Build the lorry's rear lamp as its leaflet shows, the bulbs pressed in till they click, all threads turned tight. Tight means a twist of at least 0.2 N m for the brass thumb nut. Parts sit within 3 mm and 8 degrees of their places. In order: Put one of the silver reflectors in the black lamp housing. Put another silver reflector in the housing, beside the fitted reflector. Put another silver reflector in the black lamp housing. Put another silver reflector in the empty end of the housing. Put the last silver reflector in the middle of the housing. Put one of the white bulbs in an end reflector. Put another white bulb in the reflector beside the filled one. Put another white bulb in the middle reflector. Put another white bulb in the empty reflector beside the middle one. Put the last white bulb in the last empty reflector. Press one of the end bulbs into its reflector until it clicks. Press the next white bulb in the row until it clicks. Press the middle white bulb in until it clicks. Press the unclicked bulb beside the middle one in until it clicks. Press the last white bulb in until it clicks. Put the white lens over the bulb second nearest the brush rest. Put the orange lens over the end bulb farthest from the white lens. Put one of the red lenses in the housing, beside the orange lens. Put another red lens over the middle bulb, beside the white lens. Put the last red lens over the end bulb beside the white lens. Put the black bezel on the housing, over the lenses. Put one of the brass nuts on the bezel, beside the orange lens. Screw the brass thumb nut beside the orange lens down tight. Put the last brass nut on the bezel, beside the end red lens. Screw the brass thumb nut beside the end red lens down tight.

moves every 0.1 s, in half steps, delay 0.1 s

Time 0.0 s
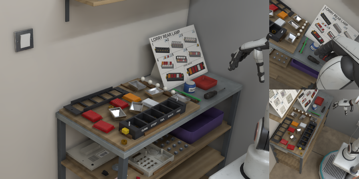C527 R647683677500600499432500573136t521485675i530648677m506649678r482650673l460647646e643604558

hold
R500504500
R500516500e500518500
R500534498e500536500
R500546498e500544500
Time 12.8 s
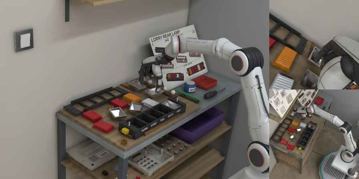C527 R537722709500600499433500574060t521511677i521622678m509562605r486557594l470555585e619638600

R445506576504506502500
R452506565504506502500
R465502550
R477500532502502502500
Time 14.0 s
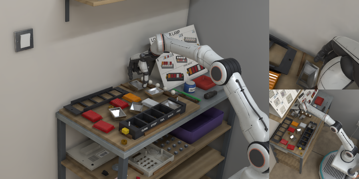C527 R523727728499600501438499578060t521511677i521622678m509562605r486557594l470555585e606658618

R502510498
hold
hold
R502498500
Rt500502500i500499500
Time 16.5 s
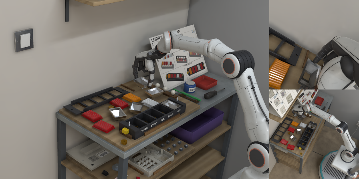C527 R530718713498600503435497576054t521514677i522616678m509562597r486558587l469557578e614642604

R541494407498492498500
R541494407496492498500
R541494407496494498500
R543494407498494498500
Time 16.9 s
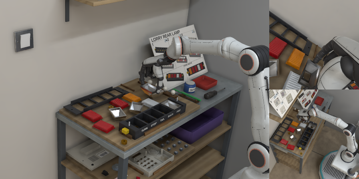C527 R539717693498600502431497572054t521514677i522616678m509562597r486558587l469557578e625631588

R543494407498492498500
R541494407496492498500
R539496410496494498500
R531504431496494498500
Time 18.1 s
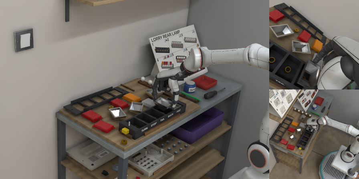C527 R553718661499600501426498567054t522514677i522616678m509562597r486559586l469557578e642625563

R502526502498500500500
R500524502
R500518500
R502512498
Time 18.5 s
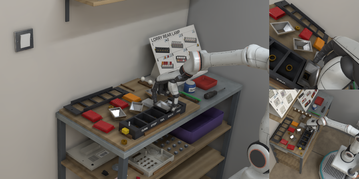C527 R553723662499600500426499567054t522514677i522616678m509562597r486559586l469557578e641625565

R502506500
hold
hold
hold
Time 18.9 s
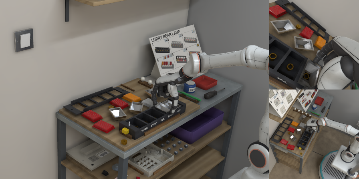C527 R553725662499600500426499567054t522514677i522616678m509562597r486559586l469557578e640625565

Rt501502500i500498500
Rt500501500i500499500
Rt500499500i500501500
Rt500498500i500502500
Rt500497500i500502500
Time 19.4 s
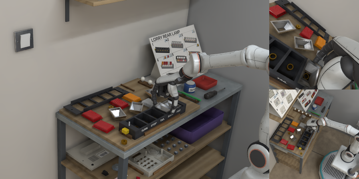C527 R553725662499600500426499567055t522514677i522617678m509562597r486559586l469557578e640625565

Rt500497500i500503500
Rt500499500i500504500m500500504r500500503l500500502
Rm500500506
Rm500500506l500500502
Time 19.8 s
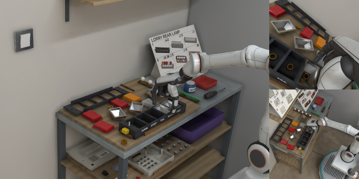C527 R553725662499600500426499567059t522511677i522621678m509562598r486559587l469557578e640625565

Rm500500504r499500503l500500502
Rl500500502
Rr500500503l500500502
Rm500500501r500499502
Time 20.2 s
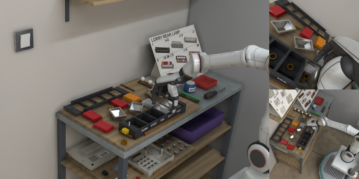C527 R553725662499600500426499567060t522511677i522622678m509562604r486559591l469557582e640625565

R502496500l501499501
R502488500r500499501l501499501
R502484500r500499501l501499501
Rl501499501
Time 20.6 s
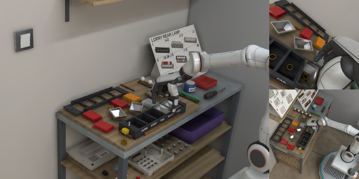C527 R553723662499600500426499567060t522511677i522622678m509562605r486558593l469556583e640625565

hold
hold
hold
R500476504500502500500t500502500i500498500
R499456514t500507500i500493500
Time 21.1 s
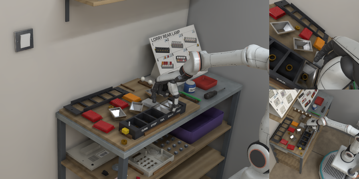C527 R553722662499600500426499567059t522511677i522622678m509562605r486557594l470555584e641625564

R495468549502504500500t500511500i500489500
R488498584500508498500t500502500i500497500
R484514600498508500500t500513499i501487499m500500497r500501497l500501498
R484514604502508500500t500502500i500497500m500501500r500500501l500500501
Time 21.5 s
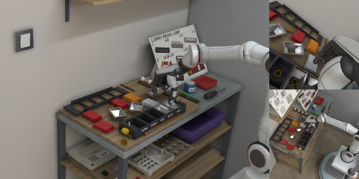C527 R552717672499600500428499570047t522519677i522613678m509562605r486557594l470555584e637626570

R485514608504510500500t499499500m500500501r500500501
R484514602502510502500t499498500i499503500
R486514600502510502500
R487512590504508502500l501500500
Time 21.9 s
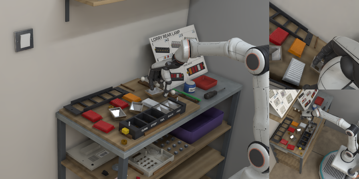C527 R548721695500600499433501574043t521521677i522610678m509562605r486557594l469555585e627631588

R491508569504506502500
R493504549504506502500
R496502524
hold
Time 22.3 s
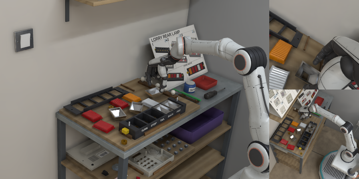C527 R545723711500600499437500578041t521523677i521610678m509562605r486557594l470555585e621638601

hold
hold
R500510498
R502524498502498500500
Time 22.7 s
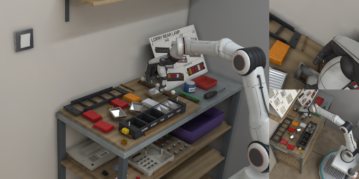C527 R546723712499600500437499578041t521523677i521610678m509562605r486557594l470555585e621638600

R502528498
R502522500
hold
R502502498
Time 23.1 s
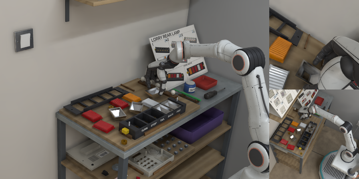C527 R545729712500600501437499577041t521523677i521610678m509562605r486557594l470555585e620638601

hold
hold
Rt500503500i500497500
Rt500506500i500492500
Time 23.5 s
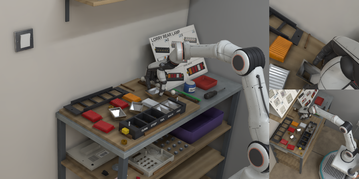C527 R546729711500600501437499577041t521523677i521609678m509562605r486557594l470555585e620638601

Ri500495500
Rt500505500i500495500
Rt500501500i500498500
Rt501503499i501496499m500500497r500500497l500501497
Rm500500496r500500496l501500496
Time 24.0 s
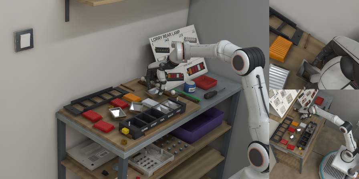C527 R545729711500600501437499577034t521528677i521604678m509561605r486557594l470555585e620638601

Rt500504500i500496500m500500495r500500496l501500496
Rm500500496r500501496l500501497
Rm500501496
Rr500501497l500501498
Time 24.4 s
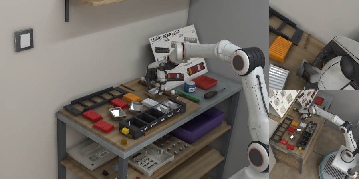C527 R545729711500600501437499577034t521528677i521604678m509562599r486558588l470556580e620638601

R502496500
R502482500
R502464496502502502500
R501450486502508502500
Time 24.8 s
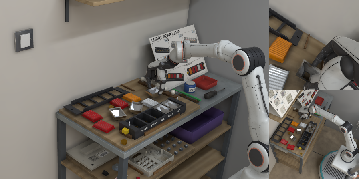C527 R546726711499600502437498578034t521528677i521604678m509563597r486558586l469557578e621637600

R497446472500514500500
R491464453500524498500
R490484437500534498500
R487494431500536498500
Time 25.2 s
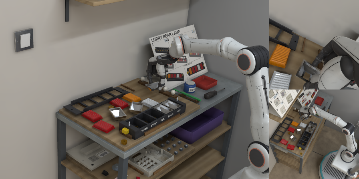C527 R544718704499600502448498586034t521528677i521604678m509563597r486558586l469557578e622634594

R487494431500536498500
R487496433500536498500
R489496433498538498500
R489496433498536498500
